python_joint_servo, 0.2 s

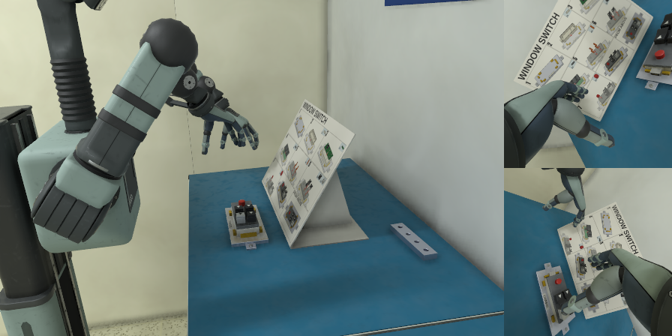R joints 142 -5 92 107 69 -10 2, 339 141 212, 0 -1 -100, 87 49 0, 81, tips 13 -10 103, 18 89 104, 3 89 105, -11 90 103. L joints 157 84 55 128 78 -9 -63, 401 328 150, 0 0 -100, -94 35 0, 81, tips 12 10 103, 18 -89 104, 3 -90 105, -11 -90 102. Torso joints 664. Base. Camera 284 -854 517, 12 93 -35, 99 -15 -6
right.servo_j([2.473, -0.080, 1.601, 1.864, 1.207, -0.182, 0.030])
right.gripper.move(0.081)
right.move_thumb(0.013, -0.010, 0.103)
right.move_index(0.018, 0.089, 0.104)
right.move_middle(0.003, 0.089, 0.105)
right.move_ring(-0.011, 0.090, 0.103)
left.servo_j([2.746, 1.473, 0.960, 2.226, 1.355, -0.163, -1.107])
left.gripper.move(0.081)
left.move_thumb(0.012, 0.010, 0.103)
left.move_index(0.018, -0.089, 0.104)
left.move_middle(0.003, -0.090, 0.105)
left.move_ring(-0.011, -0.090, 0.102)
torso.move(0.664)
base.move(0.000, 0.000, 0.000)

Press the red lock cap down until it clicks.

finish()
